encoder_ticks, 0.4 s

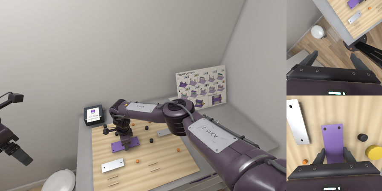R joints 73 3 -106 43 -66 1 43, 569 -64 25, 0 0 -100, 100 -1 0, 57. L joints 145 47 -139 111 -73 31 98, 453 272 350, 0 0 -100, -71 -70 1, 110. Torso joints 878. Base. Camera 138 -25 739, 73 -25 -64, -32 -95 0
2882,2088,838,2540,1297,2056,2537,57,3695,2577,468,3313,1214,2396,3162,110,878,0,0,2048

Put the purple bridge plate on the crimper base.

2957,2241,897,2757,1217,2026,2587,51,3695,2577,469,3314,1214,2396,3164,110,878,0,0,2048
